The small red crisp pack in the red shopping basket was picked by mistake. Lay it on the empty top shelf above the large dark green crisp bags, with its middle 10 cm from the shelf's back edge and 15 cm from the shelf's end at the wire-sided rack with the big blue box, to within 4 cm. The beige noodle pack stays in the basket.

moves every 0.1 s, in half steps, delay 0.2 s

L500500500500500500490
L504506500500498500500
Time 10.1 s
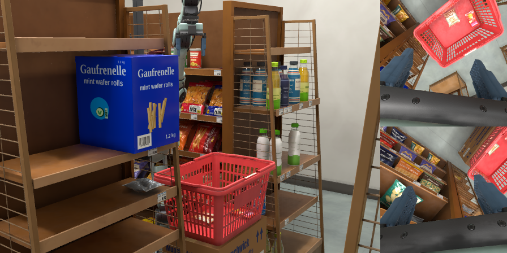C510 R422506744500600500599500513094e382480798 L501506729500600500599500513094e492487792

L508518502500496500500
L516538504498492500500
L526560507498488498500
L536582509496482498500
L544600509496478498500
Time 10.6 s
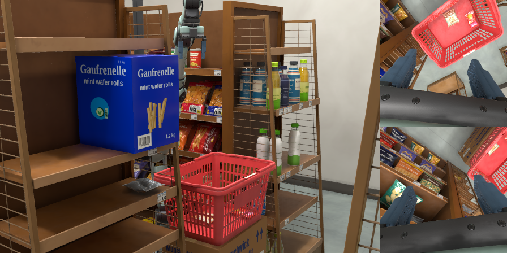C510 R422506744500600500599500513094e382480798 L503511729500600499599500516084e493486795

L548610509496474498500
L550616509496474498500
L550616511494474498500
L550616511494474498500
L550616511494474496500
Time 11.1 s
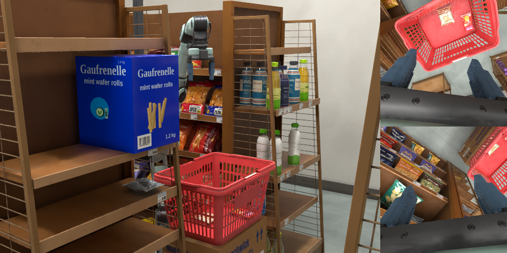C510 R422506744500600500599500513094e382480798 L512532731502600497595499532084e501483806

L550616511496474496500
L550616511496474498500
L552616511494474498500
L550616509494474498500
L550616511494474496500
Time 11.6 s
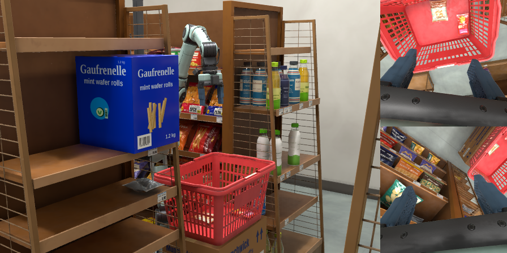C510 R422506744500600500599500513094e382480798 L525561734505600494585498553084e505483808

L550616511496476496500
L552616511496474498500e494526440
L552616509494474498500
L552616509494474498500
L548616511494478496500
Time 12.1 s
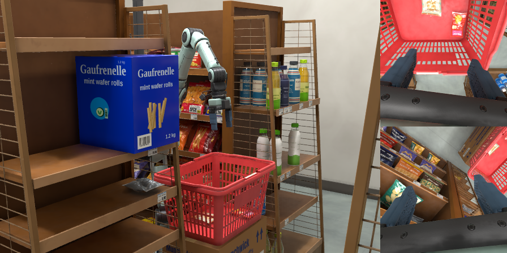C510 R422506744500600500599500513094e382480798 L536588737509599492572499569084e504487798

L542618511496480498500
L532620509496484498500
L522624509498490498500
L514624508498494498500
L508626508
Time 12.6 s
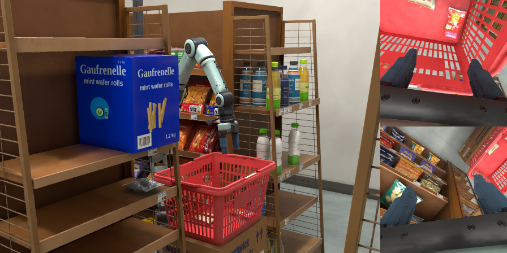C510 R422506744500600500599500513094e382480798 L546616739512599491560500580084e508498783

L506626506
L504628506
L504626506
L504624506
L504620506
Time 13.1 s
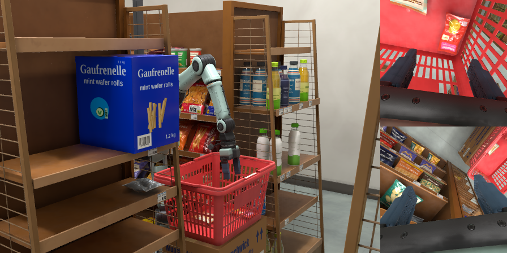C510 R422506744500600500599500513094e382480798 L548645741513599491558500581084e516517771

L502614506
L502600504
L500582502
L500560500
L500540502
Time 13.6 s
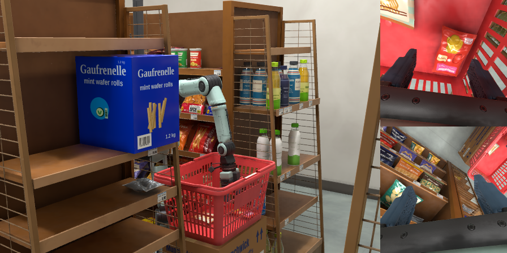C510 R422506744500600500599500513094e382480798 L548671742513599491558500581084e523540765

L500522502
hold
L500502498
hold
hold
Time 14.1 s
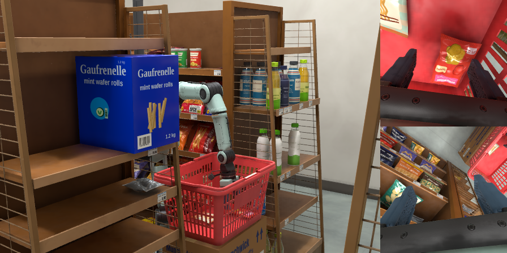C510 R422506744500600500599500513094e382480798 L548678742513599491559500581084e524549764

hold
L504502504
L510506506
L518512510
L518518510500500502500
L514526508
L506532502
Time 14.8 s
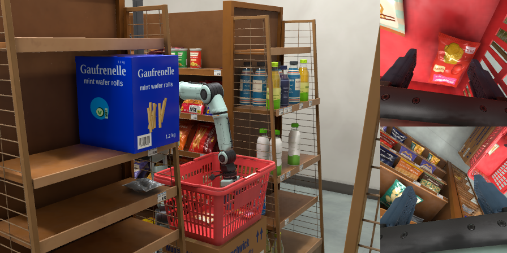C510 R422506744500600500599500513094e382480798 L550679743513599491559500581084e525550765

L502534500
L500530498
L498524498
L498516498
hold
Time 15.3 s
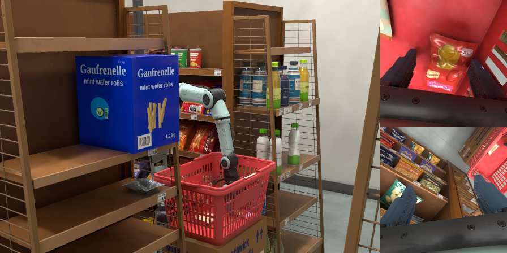C510 R422506744500600500599500513094e382480798 L552686744512599491559500581084e528557766

L500504500
hold
hold
L500500500
hold
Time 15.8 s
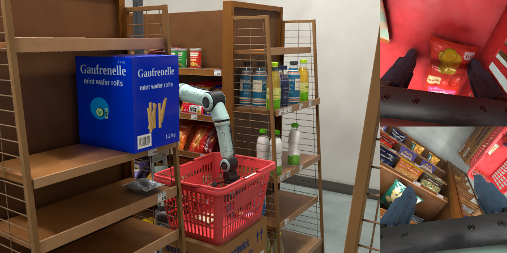C510 R422506744500600500599500513094e382480798 L552688743512599491559500581084e527559766

hold
hold
hold
R502502498 L500500498500500500460
R504506498500496500500 L498500498500500500460
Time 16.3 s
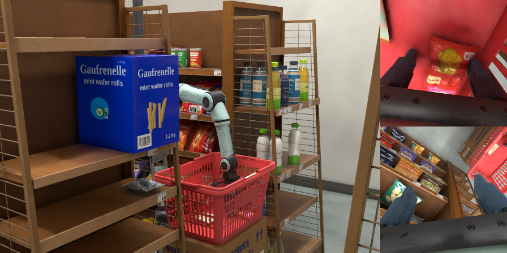C510 R422506744500600500599500513094e382480798 L552688743512599491559500581084e527559766

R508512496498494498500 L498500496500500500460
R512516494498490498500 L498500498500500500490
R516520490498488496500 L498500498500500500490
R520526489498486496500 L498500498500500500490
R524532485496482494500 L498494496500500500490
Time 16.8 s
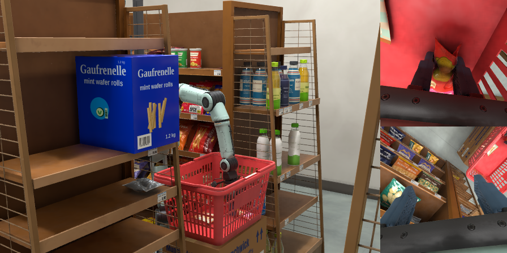C510 R423508743501600499599499516094e381480798 L551688743512599491559500581033e527559766

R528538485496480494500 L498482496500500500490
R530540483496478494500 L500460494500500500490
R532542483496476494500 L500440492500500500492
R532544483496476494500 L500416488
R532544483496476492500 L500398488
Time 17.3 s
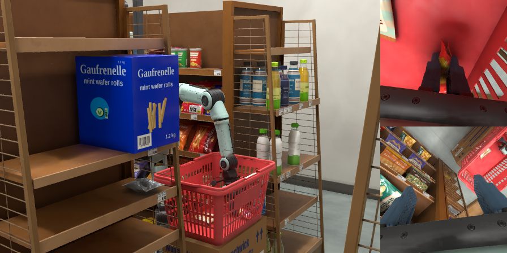C510 R429515740505600497595496530094e382480797 L551685742512599491558500581017e526556765

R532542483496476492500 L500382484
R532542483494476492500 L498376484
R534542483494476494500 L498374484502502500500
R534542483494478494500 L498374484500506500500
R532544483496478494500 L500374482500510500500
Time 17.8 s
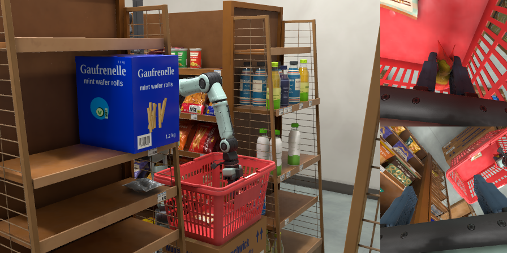C510 R437525736511599496587492548094e384480795 L551661739513599490559500581025e523535767

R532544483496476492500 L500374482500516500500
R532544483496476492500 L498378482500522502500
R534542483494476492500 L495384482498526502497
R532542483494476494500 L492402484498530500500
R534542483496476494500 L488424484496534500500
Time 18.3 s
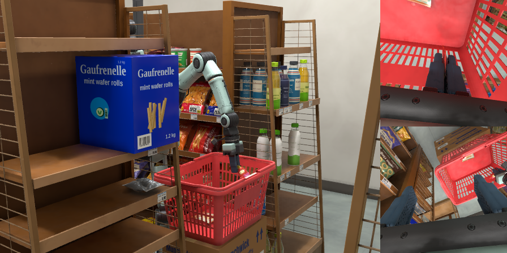C510 R444535732517598495576490564094e387481792 L551632735511599489566501575008e517513775

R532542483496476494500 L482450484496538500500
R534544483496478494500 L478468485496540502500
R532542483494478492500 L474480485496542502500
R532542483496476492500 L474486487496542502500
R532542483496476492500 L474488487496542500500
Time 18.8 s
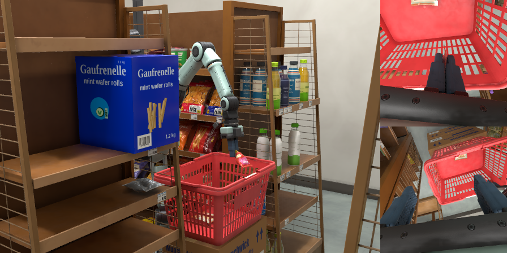C510 R452545728523597496562489578094e391483788 L548616732507598484584503554006e517503784

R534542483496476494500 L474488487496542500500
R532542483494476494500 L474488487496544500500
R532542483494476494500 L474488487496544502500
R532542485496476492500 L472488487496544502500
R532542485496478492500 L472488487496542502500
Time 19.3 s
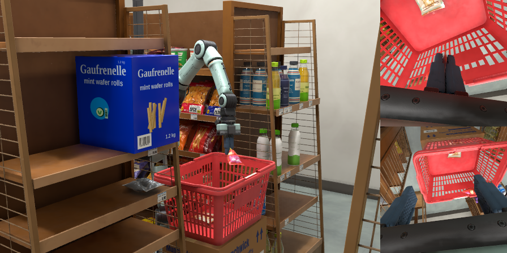C510 R460555724529596498546489588094e395485782 L542613729500598479597504523006e519501788

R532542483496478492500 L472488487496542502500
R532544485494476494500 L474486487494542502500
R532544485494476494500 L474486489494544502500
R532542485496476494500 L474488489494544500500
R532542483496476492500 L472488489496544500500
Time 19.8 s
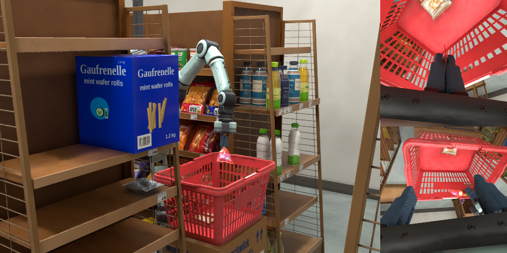C510 R467565721534594500528490595094e400490775 L535610726492597478599506489006e522501790

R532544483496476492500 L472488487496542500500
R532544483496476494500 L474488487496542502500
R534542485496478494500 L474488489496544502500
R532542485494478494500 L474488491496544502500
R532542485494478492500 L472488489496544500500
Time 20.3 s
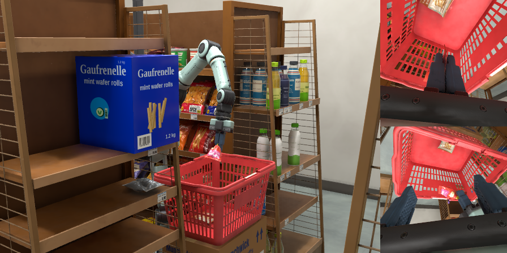C510 R475575717539592504508492599094e404497767 L529607723484596478590505456006e524502791

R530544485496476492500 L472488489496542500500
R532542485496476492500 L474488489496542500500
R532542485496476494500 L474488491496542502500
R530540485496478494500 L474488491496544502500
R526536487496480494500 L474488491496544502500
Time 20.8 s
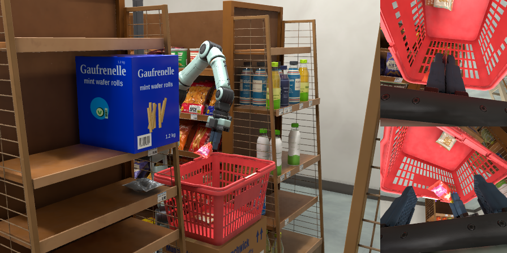C510 R482584714542590509489495599094e409506759 L523605721476596482569504428006e525504790

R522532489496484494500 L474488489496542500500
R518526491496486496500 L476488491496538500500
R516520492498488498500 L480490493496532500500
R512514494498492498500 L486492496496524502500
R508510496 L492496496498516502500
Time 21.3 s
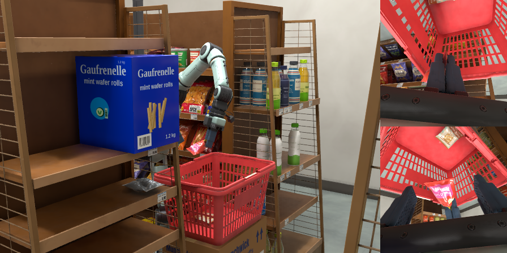C510 R488592711544589513474499597094e413515754 L518602719471595488542501409006e526506788

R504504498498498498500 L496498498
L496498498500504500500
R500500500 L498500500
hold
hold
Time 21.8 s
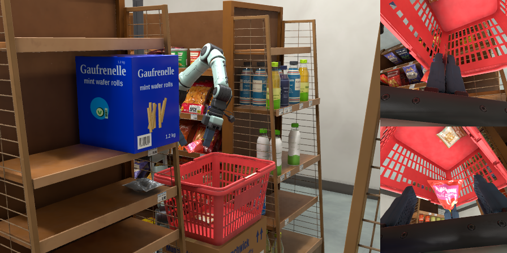C510 R490594710545588514470500595094e414518752 L516601718469594490530500405006e526507788

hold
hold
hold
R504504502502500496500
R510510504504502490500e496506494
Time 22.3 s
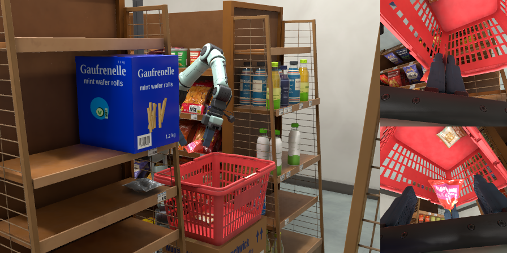C510 R490594710545588514470500595094e414518752 L515601718469595490530500405006e526507787

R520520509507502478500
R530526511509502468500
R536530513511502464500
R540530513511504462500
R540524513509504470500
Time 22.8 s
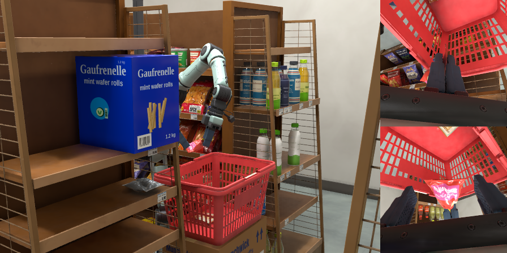C510 R494598712557580517471500596094e412521750 L516601718469595490530500405006e526507787

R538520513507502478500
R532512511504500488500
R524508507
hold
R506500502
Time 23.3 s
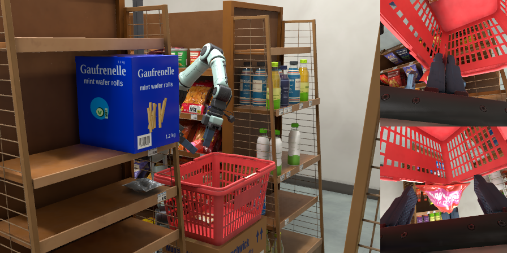C510 R502603714571568521472500596094e408531745 L515601718469595490530500405006e526507787

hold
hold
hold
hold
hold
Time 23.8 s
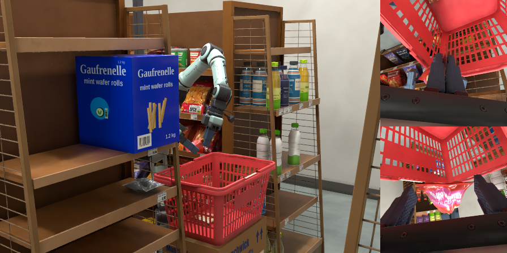C510 R503603715571567521472499596094e409531745 L515601718469595490530500405006e526507787

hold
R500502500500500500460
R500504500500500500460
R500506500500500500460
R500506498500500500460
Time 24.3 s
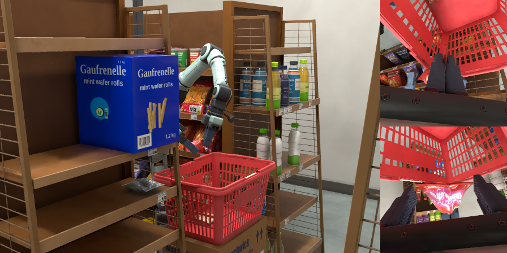C510 R503603715571567521472499596093e409531745 L515601718469595490530500405006e526507787

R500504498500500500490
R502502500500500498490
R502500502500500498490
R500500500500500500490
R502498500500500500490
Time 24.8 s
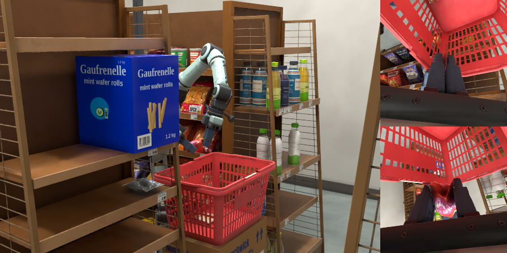C510 R503604714571567521472500596021e409532745 L516601718469595490530500405008e526507787

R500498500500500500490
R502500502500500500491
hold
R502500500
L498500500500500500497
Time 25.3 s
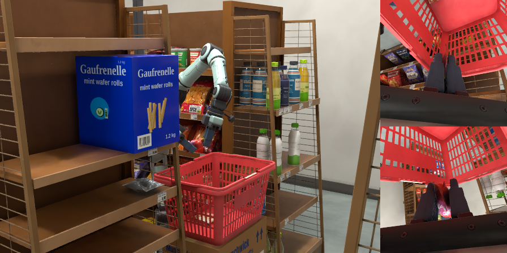C510 R503604715571567521472499596022e409532745 L516601718469595490530500405007e526507787

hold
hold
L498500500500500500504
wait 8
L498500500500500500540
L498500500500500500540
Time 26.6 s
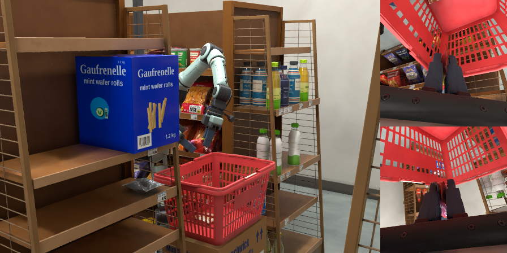C510 R503604714571567521472500596014e409532745 L516601718469595490530500405010e526506788

R500500500500500500495 L498500500500500500540
R500500500 L500500500500500500540
L502500500500500500532
hold
hold
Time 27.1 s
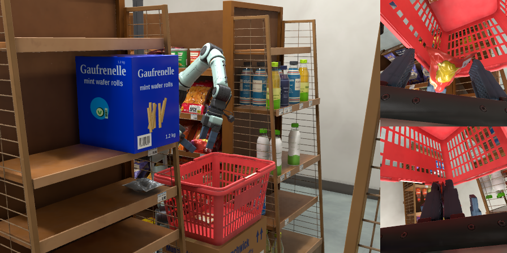C510 R503604715571567521472499596009e409532745 L515601718469595490530500405094e526506788

R494496498500502500500 L504498500
R486490496500506500500 L512494504
R470478491500512500500 L526488509
R454464491500518500500 L542480513
R436448488500524502500 L552474515
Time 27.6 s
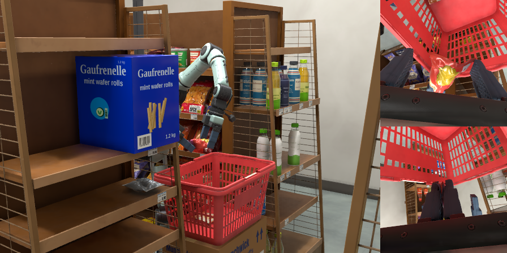C510 R502603714572567519475500597009e408531745 L517600718469595490530500405094e526506788

R420436490502530504500 L556472518
R410426494504536508500 L548476515
R404422499506538510500 L538482513
R404418503506538510500 L522488507
R402420503506538510500
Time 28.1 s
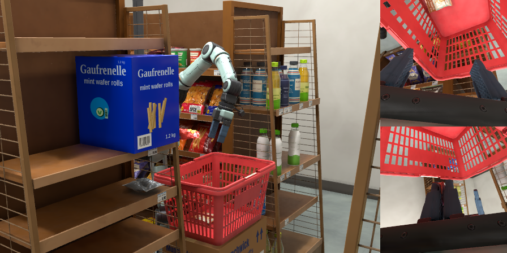C510 R488592712572569506494498600009e395516751 L527595722469595490530500405094e528505792

R402418503506540510500
R402418503506540512500
R402418503506540512500
R402418503506538512500
R400420503506538510500
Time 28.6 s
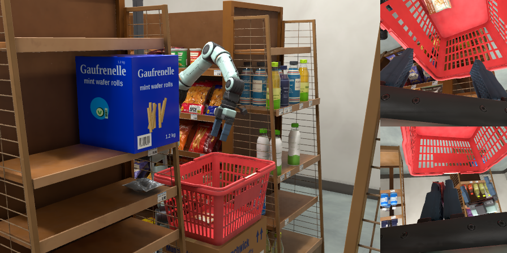C510 R463571713564575485528495596009e383494770 L530594722469595490530500405094e529505793

R400418503506540510500 L500500500
R400420505508540512500
R400418505508540512500
R398418503506540512500
R398416503506540512500
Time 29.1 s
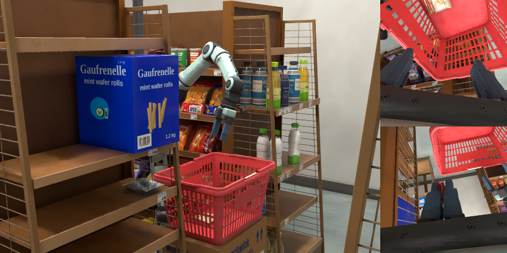C510 R440553714551581470557494582009e375483791 L530594722469595490530500405094e529505793

R398418505506540512500
R398418505506540512500
R398424497506540510500
R402432485506540510500
R407450465504540508500
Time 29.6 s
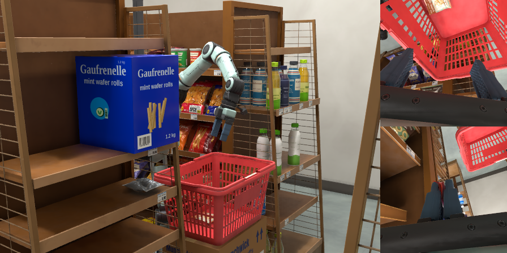C510 R417534715533586461580497560009e369481806 L530594722469595490530500405094e529505793

R411466446504540506500
R416482428502540504500
R418494414502542502500
R423500406500542502500
R423504404500542500500
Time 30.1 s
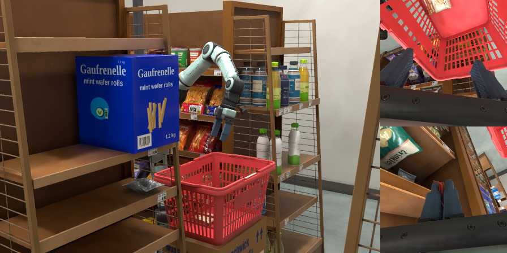C510 R397525705516588456595499532009e369481804 L530594722469595490530500405094e529505793

R423502404498540500500
R423504404498540500500
R428502412498538502500
R436502420498534502500
R452502439498526502500
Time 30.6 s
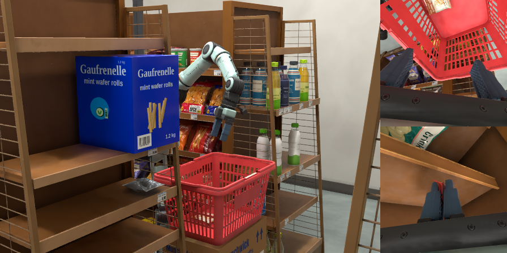C510 R379525683501588453600499500009e374486786 L530594723469595490530500405094e529505793

R465502457500518500500
R481500475500512500500
hold
hold
R500500500
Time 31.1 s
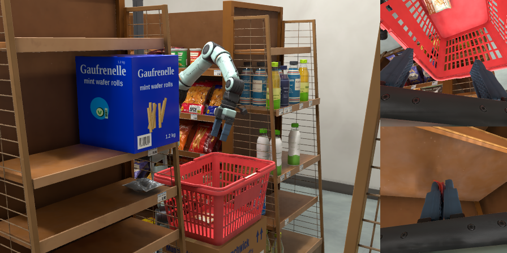C510 R370526672493589454599500483009e378495771 L530594722469595490530500405094e529505793

hold
hold
hold
hold
hold
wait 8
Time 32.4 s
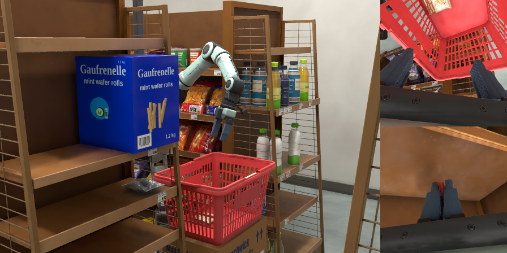C510 R370526672492588454599500483009e378495770 L530594722469595490530500405094e529505793

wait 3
R500508496
R500518492
R498534488500498500500
R498546484
R498546486
R498540490
R498526496
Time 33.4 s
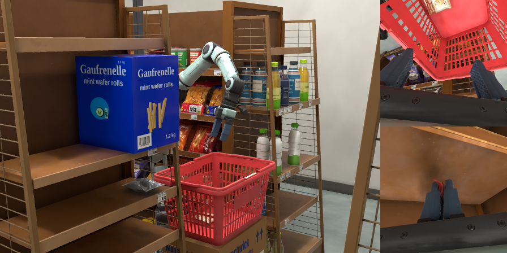C510 R370531670493588454599500484009e377496770 L530594722469595490530500405094e529505793

R500516498
hold
R500502500
hold
hold
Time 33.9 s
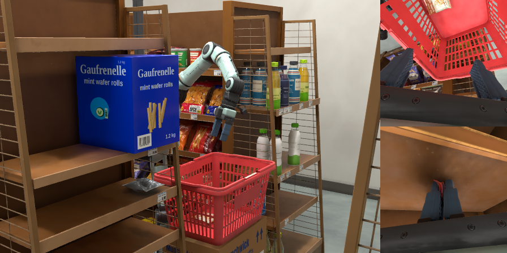C510 R370537668493588454599500484009e377496769 L530594722469595490530500405094e529505793

hold
hold
hold
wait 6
R500500500500500500540
R500500500500500500540
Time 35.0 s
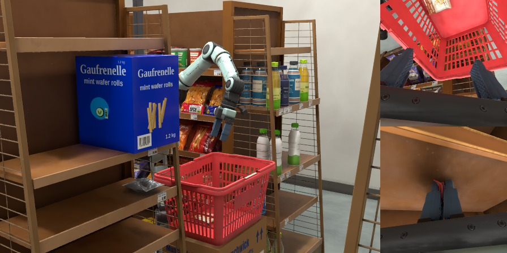C510 R370537668493588454599500484009e377496769 L530594722469595490530500405094e529505793

R500500500500500500540
R498500500500500500536
hold
hold
R500498502
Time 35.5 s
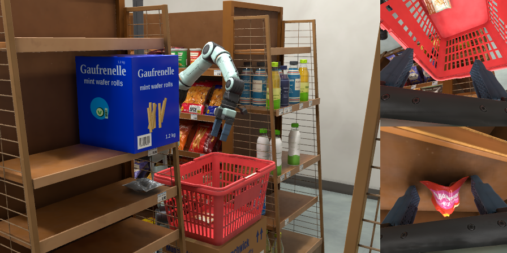C510 R370537668493588454599500484085e377496769 L530594722469595490530500405094e529505793

R502492504
R504482512
R505470520
R509460534
R515452546
